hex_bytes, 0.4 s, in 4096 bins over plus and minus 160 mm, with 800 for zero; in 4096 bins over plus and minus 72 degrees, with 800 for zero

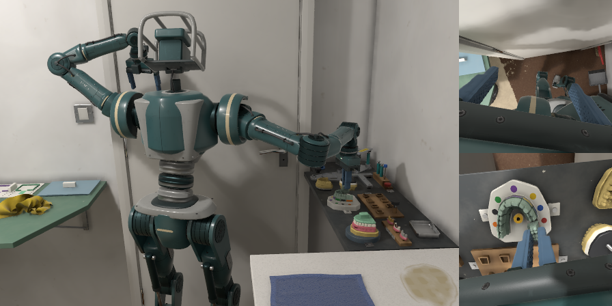R 419 564 1399, 0 100 0, -15 0 99, 9. L -351 209 1655, 5 95 31, 93 7 -36, 110. Base. Camera 632, -1 29 96, 100 3 0

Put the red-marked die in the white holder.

804805848800800800FF4800800800800800800000800800800
